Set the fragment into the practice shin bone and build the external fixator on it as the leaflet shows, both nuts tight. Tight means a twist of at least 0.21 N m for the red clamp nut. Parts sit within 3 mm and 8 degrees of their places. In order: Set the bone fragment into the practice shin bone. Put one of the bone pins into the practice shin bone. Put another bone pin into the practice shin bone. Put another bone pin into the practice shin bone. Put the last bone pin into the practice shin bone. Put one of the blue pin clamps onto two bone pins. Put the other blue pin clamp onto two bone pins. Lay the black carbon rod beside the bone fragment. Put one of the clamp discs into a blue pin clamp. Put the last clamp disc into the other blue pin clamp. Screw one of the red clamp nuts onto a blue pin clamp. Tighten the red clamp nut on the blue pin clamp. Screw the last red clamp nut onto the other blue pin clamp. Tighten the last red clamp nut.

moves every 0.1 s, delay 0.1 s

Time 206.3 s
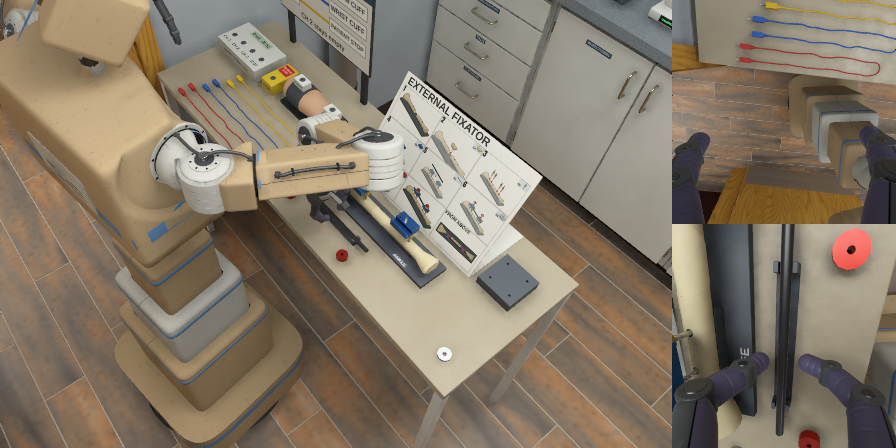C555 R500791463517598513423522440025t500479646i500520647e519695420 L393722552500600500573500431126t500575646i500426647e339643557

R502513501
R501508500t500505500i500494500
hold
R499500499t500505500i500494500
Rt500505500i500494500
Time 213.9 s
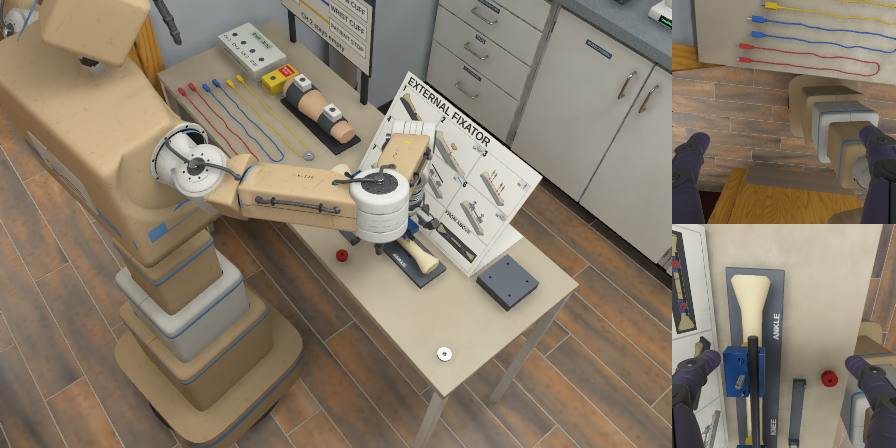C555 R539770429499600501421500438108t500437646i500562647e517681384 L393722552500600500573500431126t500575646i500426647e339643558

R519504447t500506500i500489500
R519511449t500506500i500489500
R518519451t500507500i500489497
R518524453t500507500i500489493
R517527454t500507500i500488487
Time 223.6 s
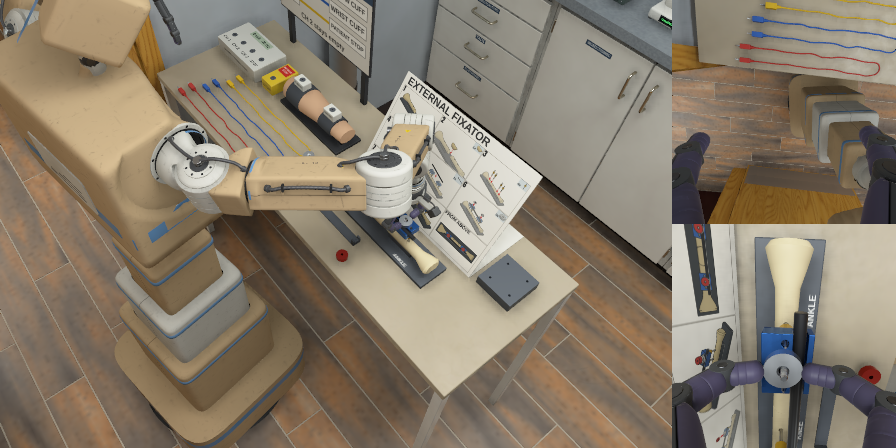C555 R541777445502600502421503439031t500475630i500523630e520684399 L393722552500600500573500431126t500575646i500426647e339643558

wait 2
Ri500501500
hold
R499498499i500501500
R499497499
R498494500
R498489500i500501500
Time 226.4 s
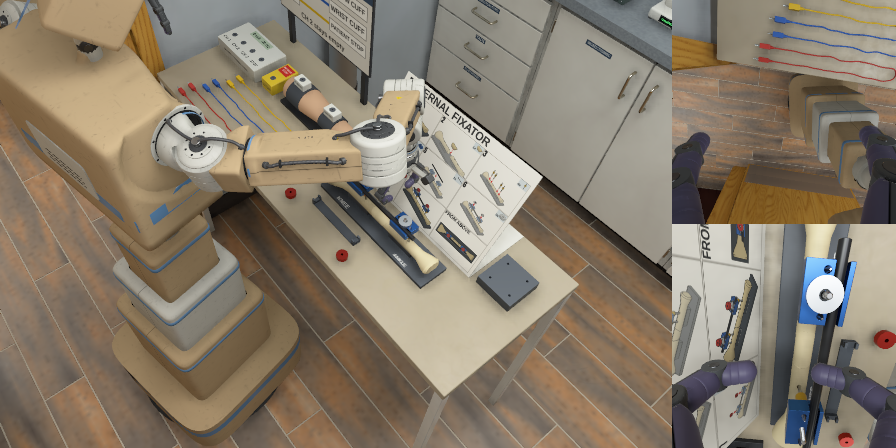C555 R537770462502600502424503435042t500471630i500529630e519681413 L385722561500600500576500435126t500575646i500426647e331643564

R480499520
R474499527
R470498531500501500500
R468498532500507500500
R468498532501514501500e494494536
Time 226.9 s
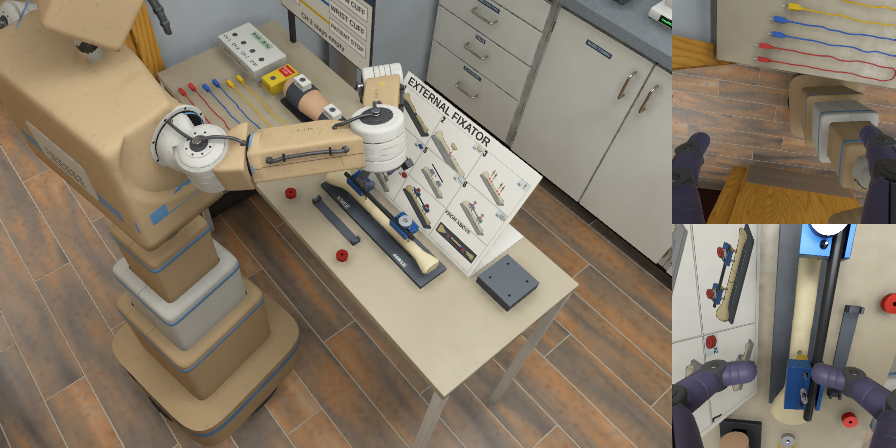C555 R526770473503600502423503436042t500471630i500529630e519681422 L385722561500600500576500435126t500575646i500426647e331643564

R468500533501523501500e492494538
R469502532500531501500e491500538
R469507532500537502500e489504539
R470511531501540502500e487508538
R471515529500542501500e487514535
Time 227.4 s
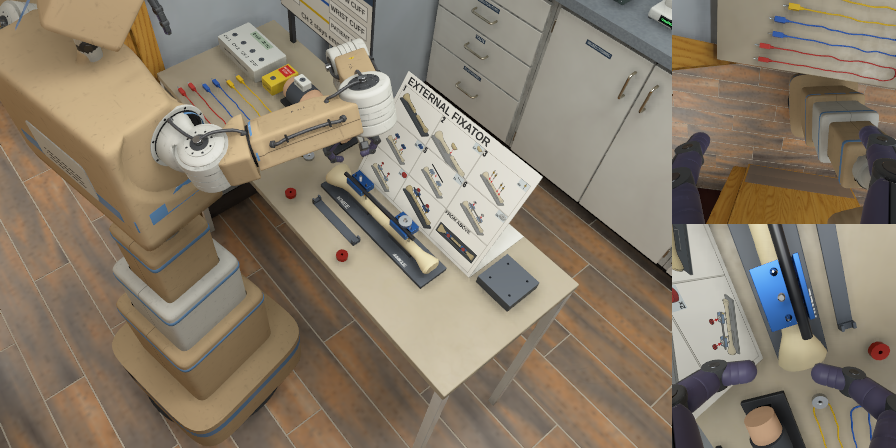C555 R508772492502600501401502484042t500471630i500529630e513681446 L385722561500600500576500435126t500575646i500426647e331643564

R472518528500541501500e486519534
R472520528500540501500
R472520529501538501500
R472521528501533500500
R473519527500527500500
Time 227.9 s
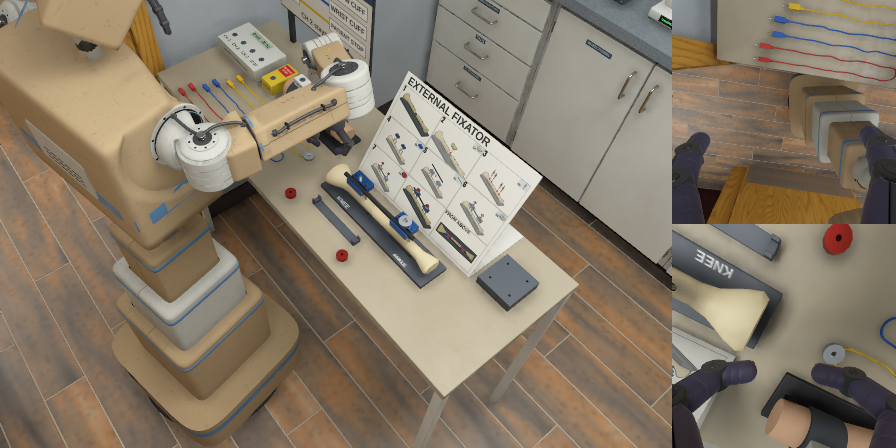C555 R494782507500600499413500549042t500471630i500529630e505690460 L385722561500600500576500435126t500575646i500426647e331643564

R476517524500516500500
R481514519501506500500
R486510514
R491506508
R495502503
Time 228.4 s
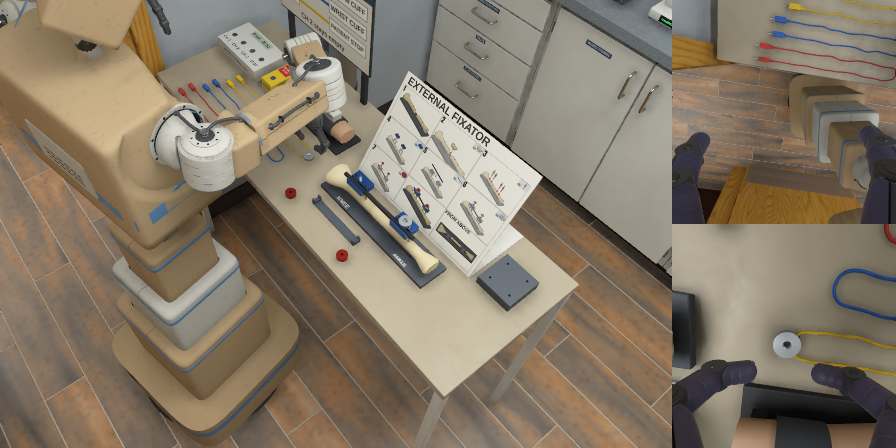C555 R483791519500600499429500570042t500471630i500529630e493698473 L385722561500600500576500435126t500575646i500426647e331643564

hold
hold
hold
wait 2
R502499498
hold
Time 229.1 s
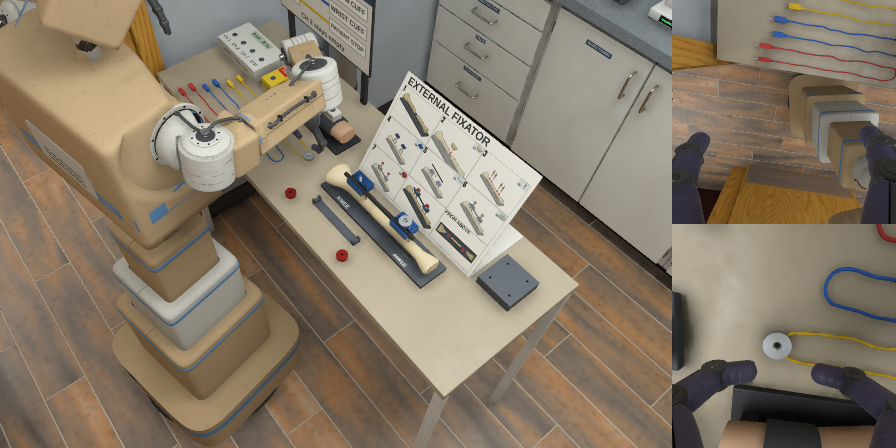C555 R481792520500600499429500570042t500471630i500529630e492699474 L385722561500600500576500435126t500575646i500426647e331643564

hold
hold
R500501497
R500505496
R501512496
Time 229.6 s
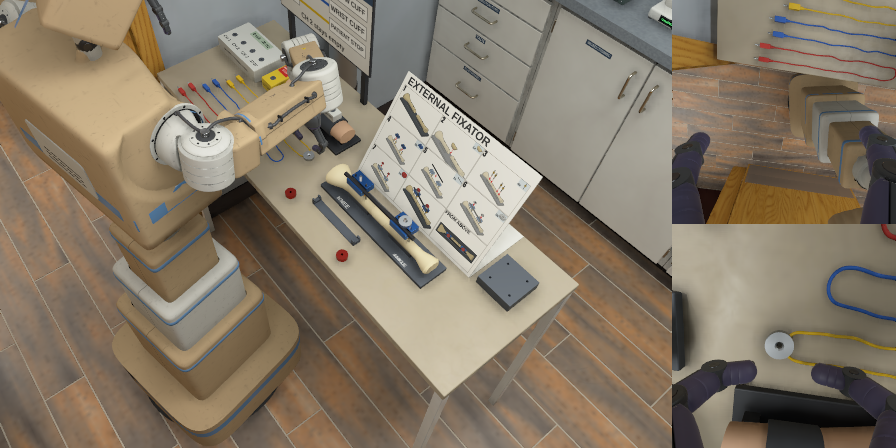C555 R482793520500600499429500570042t500471630i500529630e492699473 L385722561500600500576500435126t500575646i500426647e331643564

R501517496
R500518497
R500518497
R500514498
R500509499t500507500i500495500
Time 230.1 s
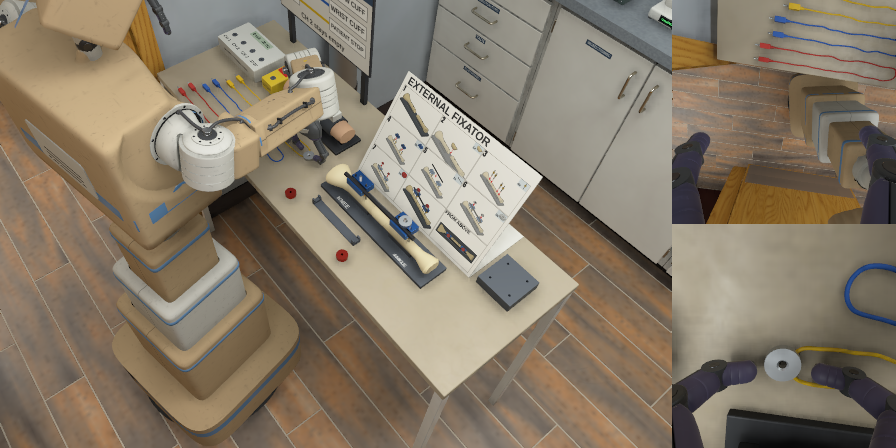C555 R482802519500600499428500570042t500471630i500529630e490705473 L385722561500600500576500435126t500575646i500426647e331643564

hold
R500500497
Ri500496501
Ri500496501
Rt500501501i500496501
Rt500498500i500500501
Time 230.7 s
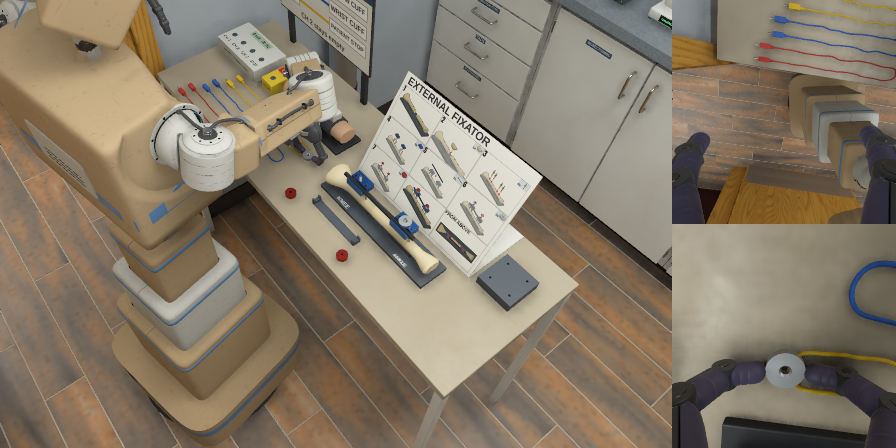C555 R482804519500600500429500570028t500477630i500522630e489706474 L385722561500600500576500435126t500575646i500426647e331643564

Rt500500499i500497499
Rt500502499i500494498
Rt500504499i500494498
Rt500505499i500493498
Rt500505499
Ri500493498
hold
Rt500505499
hold
R500494498
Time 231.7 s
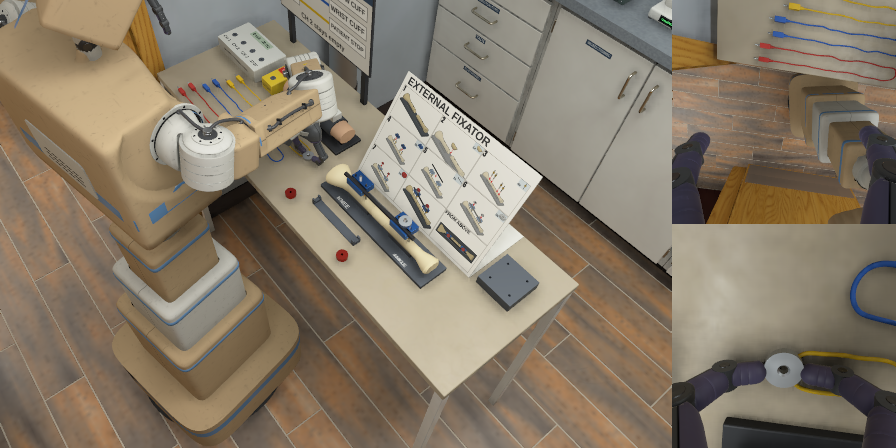C555 R482804519500600499429500570026t500478629i500521629e489707474 L385722561500600500576500435126t500575646i500426647e331643564

R501489497501498500500
R507482490501488500500t500504498
R515476481500476500500t500502499i500496499e522476486
R523468472499466500500e527467480
R528462466499460500500e529462472
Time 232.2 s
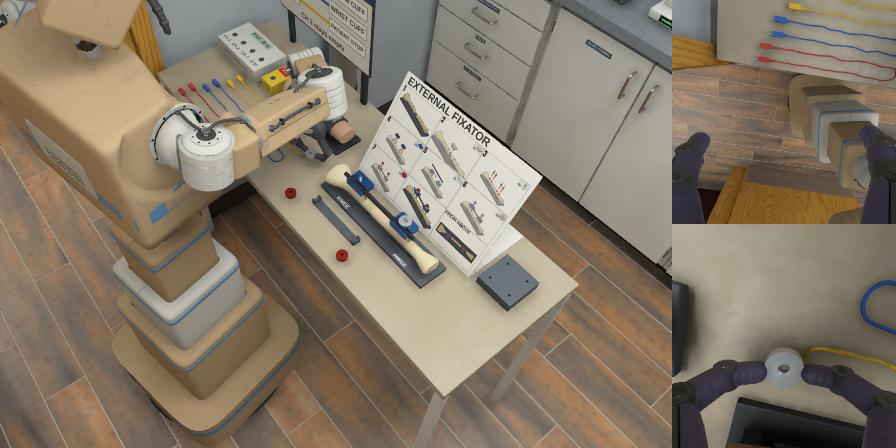C555 R486797516500600500417500556026t500478630i500521630e496700470 L385722561500600500576500435126t500575646i500426647e331643564

R530459464499459500500t500503498i500494498
R529460464499462501500t500504498
R530459463499470501500i500493497
R530463463499482500500t500505498i500492497
R532471461499491500500
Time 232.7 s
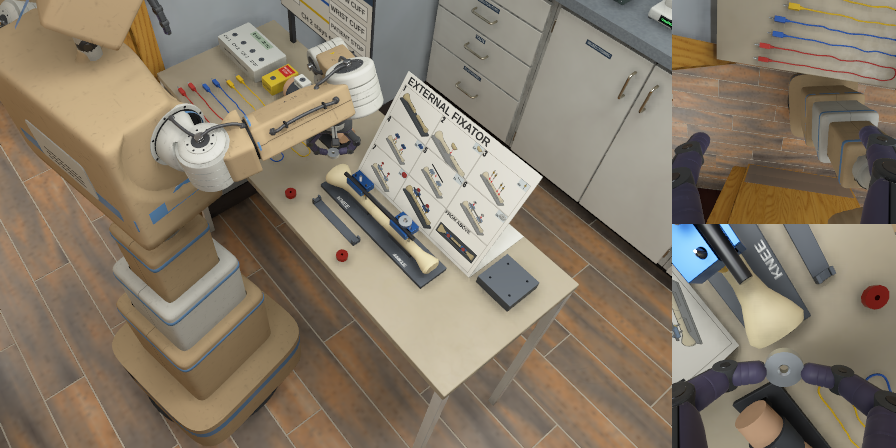C555 R503775496500600500401500489026t500478629i500521630e512678446 L385722561500600500576500435126t500575646i500426647e331643564

R532481462
R524490470
R516495480i500493498
R508498490t500503499i500496499
R502498497t500502499i500497499
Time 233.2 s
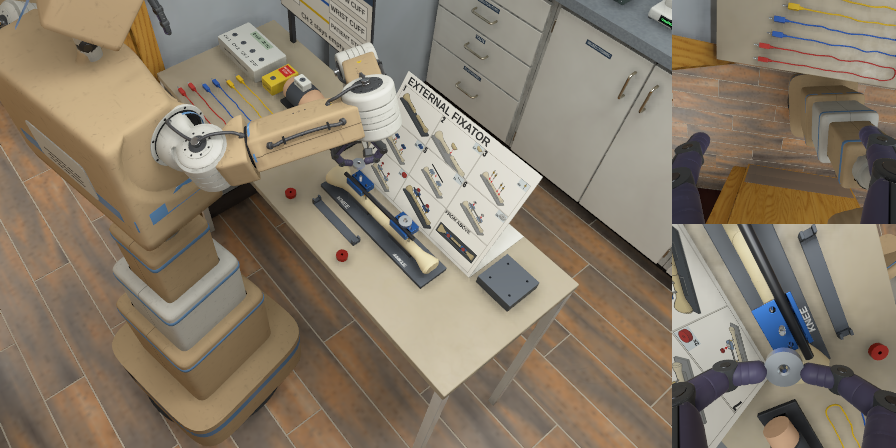C555 R515768481500600500401500484025t500478629i500520630e516675433 L385722561500600500576500435126t500575646i500426647e331643564

hold
hold
Ri500496498
hold
R498499500
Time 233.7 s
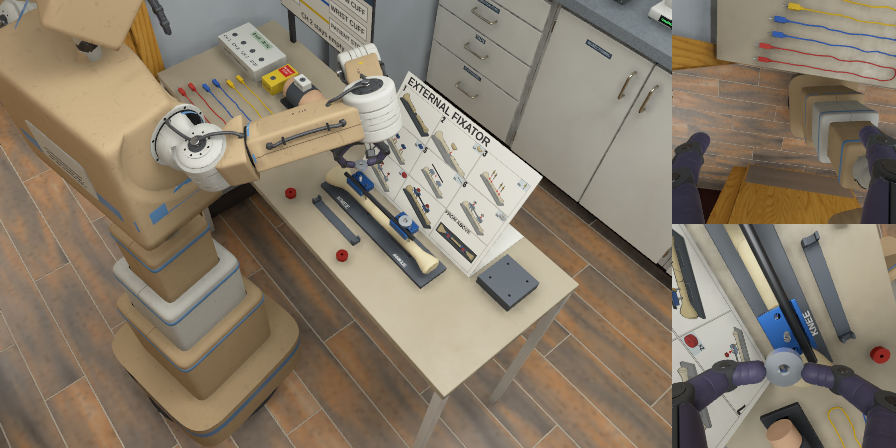C555 R516768481500600499401500484026t500478630i500521630e516675432 L385722561500600500576500435126t500575646i500426647e331643564

hold
hold
hold
R499501495
R499503490
R499505489
